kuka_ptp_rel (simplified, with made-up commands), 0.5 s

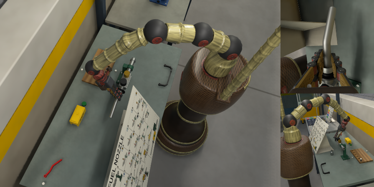R joints -20 60 12 66 15 72 -74, 575 277 178, -53 6 -84, 84 -7 -53, 19. Torso joints 424. Base. Camera 407 935 1556, 2 -46 -89, -97 -23 9

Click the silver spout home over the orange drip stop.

PTP_REL {A1 -1.77, A2 1.68, A3 -0.77, A4 -2.23, A5 0.53, A6 1.10, A7 1.83}
GRIP(0.4)
SET_base({forward -0.1, left -1.1, turn_left -0.20})
